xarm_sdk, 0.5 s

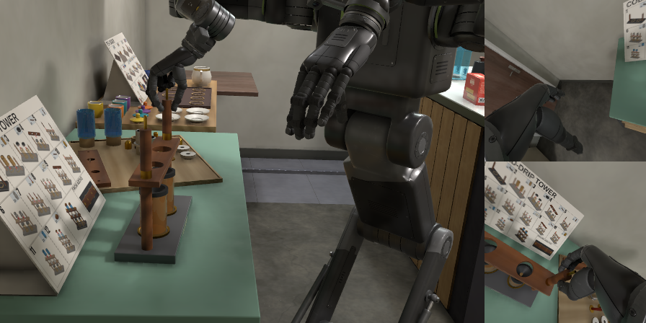R 375 -322 254, 1 1 -100, 67 -74 0, 13, tips 14 32 124, 25 60 125, 6 61 124, -10 43 56, -22 42 51. L 511 199 344, 0 0 -100, -100 0 0, 96, tips 15 12 123, 21 -106 124, 4 -106 125, -13 -107 122, -28 -104 102. Base. Camera 1139 633 528, -70 -65 -31, -69 72 4
right.set_servo_cartesian([374.9, -322.2, 254.4, -179.7, -0.7, 42.3])
right.set_gripper_position(116)
right.move_thumb(14.2, 32.1, 123.6)
right.move_index(24.8, 59.7, 124.8)
right.move_middle(6.4, 60.9, 124.0)
right.move_ring(-10.3, 43.1, 56.1)
right.move_little(-22.0, 41.8, 51.0)
left.set_servo_cartesian([511.4, 199.1, 344.0, -180.0, 0.0, -89.9])
left.set_gripper_position(850)
left.move_thumb(15.1, 12.0, 123.1)
left.move_index(21.1, -105.7, 124.2)
left.move_middle(4.0, -106.2, 125.3)
left.move_ring(-12.5, -106.9, 121.5)
left.move_little(-28.1, -104.4, 102.2)
base.move(0.0, 0.0, 0.0)

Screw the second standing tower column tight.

right.set_servo_cartesian([375.0, -322.1, 255.3, -179.9, 0.2, 21.5])
right.set_gripper_position(0)
right.move_thumb(19.1, 55.2, 115.5)
right.move_index(21.8, 47.7, 120.8)
right.move_middle(5.3, 51.5, 120.0)
right.move_ring(-10.7, 42.7, 55.7)
right.move_little(-21.6, 41.8, 51.0)
left.set_servo_cartesian([511.6, 199.6, 344.0, -180.0, 0.0, -89.9])
